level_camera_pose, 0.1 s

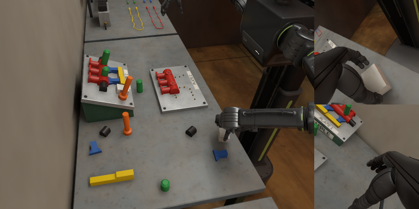R 82 473 1211, 0 100 0, -99 0 -17, 81, tips 13 -10 103, 18 89 104, 3 90 105, -11 90 102, -24 88 86. L 275 714 606, 0 100 0, -17 0 -99, 63, tips 13 -2 104, 20 -77 105, 5 -78 105, -8 -34 56, -18 -33 50. Base. Camera 749, 0 68 73, 100 0 0
R520618553500600500401500483081t500500500i500500500m500500500r500500500l500500500 L569678401500600500483500401063t500500500i500500500m500500500r500500500l500500500 B500500500

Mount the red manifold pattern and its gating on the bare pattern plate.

L569682401500600500483500401045t500492500i500507500m500507500r500501500l500501501
